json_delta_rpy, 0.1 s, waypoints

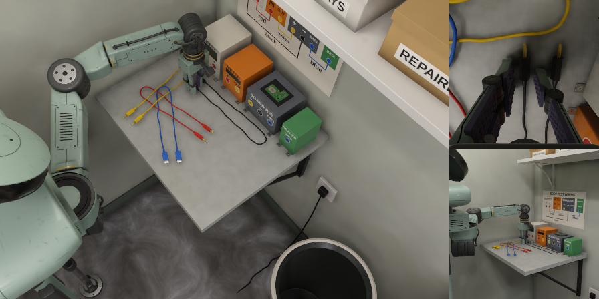R 748 241 20, 0 0 -100, 99 11 0, 24. Base. Camera 236 -541 1196, 32 39 -86, 80 -60 3

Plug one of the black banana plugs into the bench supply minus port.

{"arm": {"position": {"x": 0.0, "y": 0.0, "z": -3.0}, "rotation": {"roll": 0.4, "pitch": -0.1, "yaw": 0.1}}, "base": {"forward": 0.5, "left": -0.5, "turn_left": 0.0}}
